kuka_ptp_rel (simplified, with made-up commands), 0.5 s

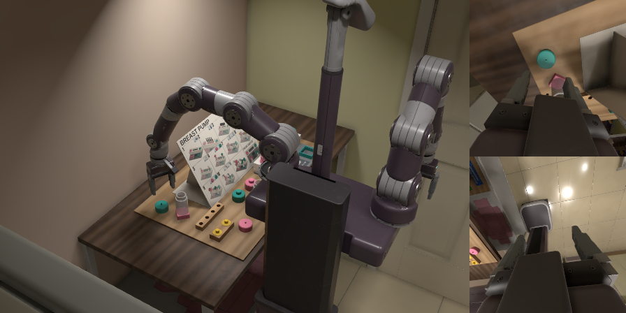R joints 3 5 17 139 0 20 -3, 287 -198 1140, 0 0 -100, 0 -100 0, 94. L joints 95 57 15 78 0 29 -33, 22 649 973, 0 0 -100, 88 -47 0, 68. Torso joints 891. Base. Camera -1184 -408 2250, 69 42 -58, 52 -85 0

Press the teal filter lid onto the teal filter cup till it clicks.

R: PTP_REL {A1 0.10, A2 0.00, A3 0.01, A4 0.02, A5 0.04, A6 -0.04, A7 -0.14}
L: PTP_REL {A1 0.22, A2 9.07, A3 -1.44, A4 -8.56, A5 0.08, A6 1.18, A7 0.62}
